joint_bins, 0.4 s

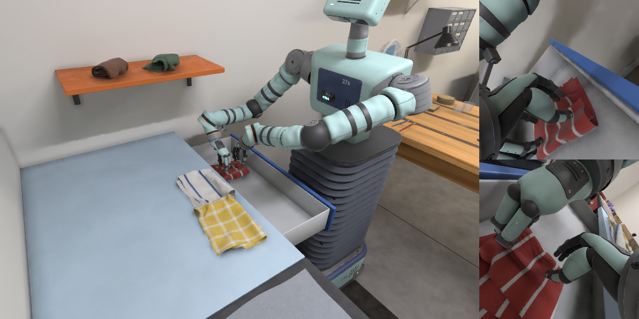R joints 24 35 -8 92 106 -108 -37, 442 -242 737, 0 0 -100, 0 100 0, 30, tips 13 18 105, 18 61 105, 4 61 105. L joints 82 -3 -92 67 82 -38 11, 356 -242 737, 2 0 -100, 0 100 0, 29, tips 13 -18 104, 18 -60 105, 3 -60 105. Torso joints 209. Base. Camera 977 623 1414, -49 -69 -53, -83 56 3

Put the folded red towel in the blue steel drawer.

128 136 130 136 138 123 137 97 128 128 128 128 128 128 128 128 128 136 164 130 179 113 120 156 94 128 128 128 128 128 128 128 128 128 128 128 128 128
